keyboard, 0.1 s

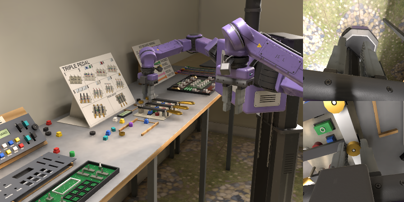R -19 530 1784, 0 100 0, -83 0 56, 25. L 235 332 1004, 0 100 0, -76 0 65, 27. Base. Camera 597, 0 30 96, 100 0 0

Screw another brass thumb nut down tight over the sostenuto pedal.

R> e2 x11
